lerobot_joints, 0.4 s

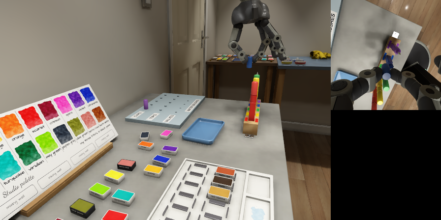R joints -69 25 -53 128 11 49 109, 428 130 203, -3 -9 -100, -53 -85 9, 9, tips 0 -17 175, 30 95 176, 0 16 177, -30 95 176. Torso joints 829. Base. Camera -135 738 302, 84 -42 -34, -46 -89 -4
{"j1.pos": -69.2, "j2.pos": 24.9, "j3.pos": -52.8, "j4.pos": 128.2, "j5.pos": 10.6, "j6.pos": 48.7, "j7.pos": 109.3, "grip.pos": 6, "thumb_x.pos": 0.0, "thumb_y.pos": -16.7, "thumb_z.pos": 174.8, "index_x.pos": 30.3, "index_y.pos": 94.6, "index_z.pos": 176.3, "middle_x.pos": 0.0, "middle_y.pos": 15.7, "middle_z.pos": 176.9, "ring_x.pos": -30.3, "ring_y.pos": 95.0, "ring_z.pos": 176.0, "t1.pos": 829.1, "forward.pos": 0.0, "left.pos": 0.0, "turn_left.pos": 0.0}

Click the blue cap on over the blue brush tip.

{"j1.pos": -71.4, "j2.pos": 20.7, "j3.pos": -54.2, "j4.pos": 135.0, "j5.pos": 12.2, "j6.pos": 43.3, "j7.pos": 110.7, "grip.pos": 0, "thumb_x.pos": 0.0, "thumb_y.pos": 12.3, "thumb_z.pos": 159.1, "index_x.pos": 30.3, "index_y.pos": 94.9, "index_z.pos": 176.1, "middle_x.pos": 0.0, "middle_y.pos": -28.2, "middle_z.pos": 149.5, "ring_x.pos": -30.3, "ring_y.pos": 95.9, "ring_z.pos": 175.8, "t1.pos": 829.1, "forward.pos": 0.0, "left.pos": 0.0, "turn_left.pos": 0.0}
